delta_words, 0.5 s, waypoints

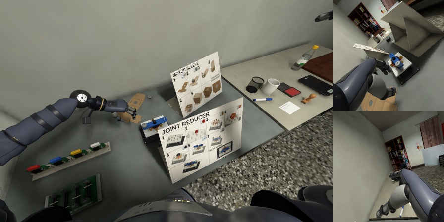R 441 71 372, -1 40 92, 94 -31 14, 96, tips 15 -12 123, 21 106 124, 4 106 125, -13 107 122, -28 104 102. L -204 518 358, 19 98 5, -95 20 -26, 45, tips 15 -17 124, 24 -77 125, 6 -77 125, -10 -40 66, -22 -39 60. Base. Camera 655, 0 79 62, 100 0 0

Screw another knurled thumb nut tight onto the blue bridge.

R right 0 L left 55 down 25 away 11 tipaway 3 ccw 16 tipright 7 open 1t500500500i500500500m500500500r500500500l500500500
